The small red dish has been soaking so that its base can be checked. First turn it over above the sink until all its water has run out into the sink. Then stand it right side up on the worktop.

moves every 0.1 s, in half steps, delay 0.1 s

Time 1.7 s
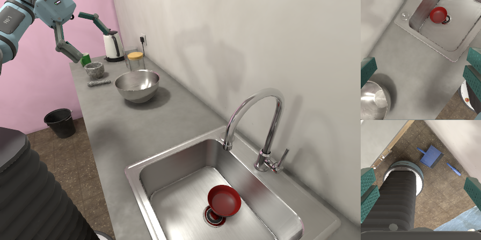C538 R462598234500600500473500404120e407560250 L437541392561580498461527412120e372516440

hold
L502498499
L513492499497504495500
L531480499494508490500
L554470499492510484500
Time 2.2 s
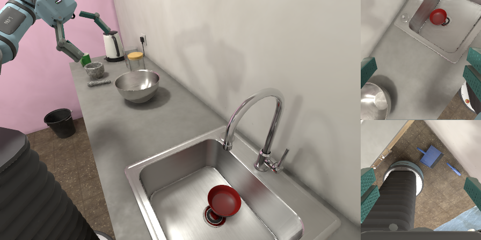C538 R462598234500600500473500404120e407560250 L439540391562578495460526412120e373517441

L575462504489512479500
R500500500 L593454508486514472500
L610452515487512470500
L623462520487510470500e578568484
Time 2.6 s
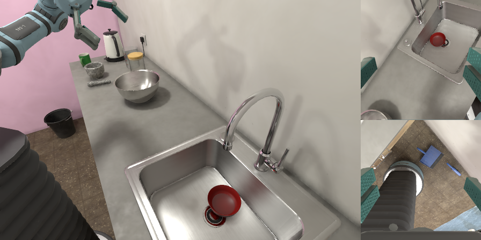C538 R462598234500600500473500404120e407560250 L455532393572567482455525414120e385529442

L632478524486506472500
L643500523487504476500
L648532518492500484500
L644566500498498493500
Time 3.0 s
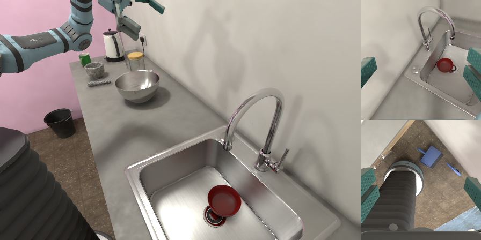C538 R462598234500600500473500404120e407560250 L482530398580553472454524415120e403545436

L637600478503500503500
L620624449508504510500
L600640421513510515500
L574646399518514521500
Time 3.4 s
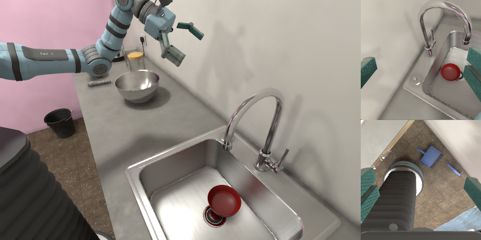C538 R463598234500600500473500404120e407560250 L510551393576557469449523417120e423561416

L549638384521520522500
L526626377521524522500
L508608383520526519500
L496584400517522514500
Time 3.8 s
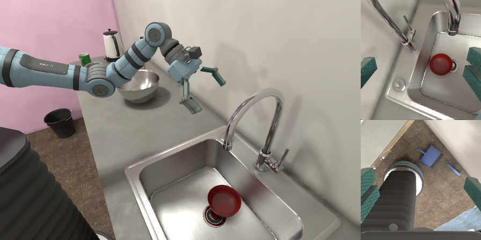C538 R462598234500600500473500404120e407560250 L519579370561572467433524430120e433569392

L490564421514518512500
L490538450508512508500
L494516476505508505500
L498504493
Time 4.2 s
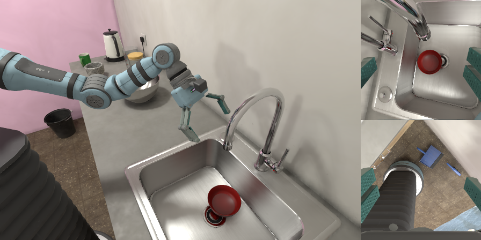C538 R462598234500600500473500404120e407560250 L518591355551579467424524440120e435571379

hold
hold
hold
R500502500 L500502500
R500510500e500510500 L498508500e500512500
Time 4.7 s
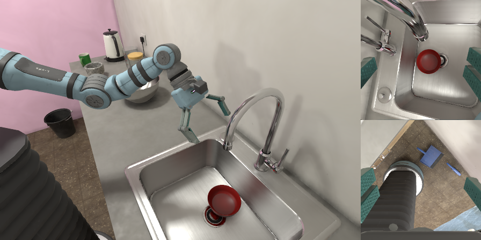C538 R462598234500600500473500404120e407560250 L518591355550580467423524441120e435571378

R498520500e500520500 L498520500e500522500
R498530500e500534500 L500532500e500534500
R500536500e500540500 L502538500e500540500
R500548500e500548500 L500548500e500550500
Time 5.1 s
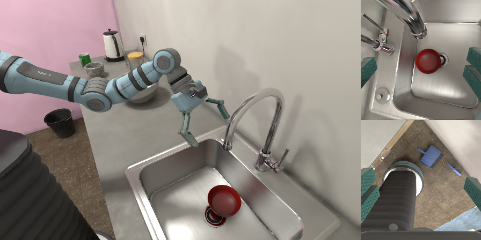C538 R462602234500600500473500404120e407563250 L518595355550580467423524441120e435574378

R500554500e500550500 L500554500e498554501
R500556500e498550500 L500554500e498552501
R500550500e500548500 L498548500e498548500
R500546500e500546500 L498544500e498546500
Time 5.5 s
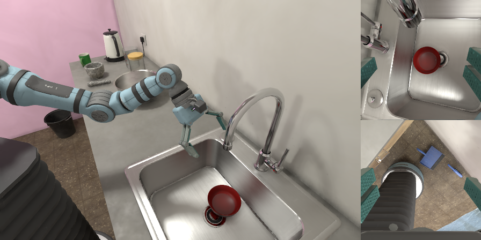C538 R462614234500600500473500404120e407574250 L518606355550580467423524441120e435585378

R498542500e500546500 L498544500e500546500
R498542500e500544500 L500542500e500546500
R500542500e500544500 L500542500e500544500
R500546500e500544500 L500546500e500546500
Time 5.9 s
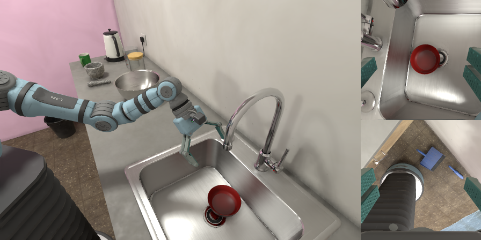C538 R462623234500600500473500404120e407584250 L518616355550580467423524441120e435595378

R500546500e500546500 L500548500e500548500
R500544500e500546500 L500544500e500546500
R500544500e500546500 L500544500e500546500
R500546500e500548500 L500546500e500548500
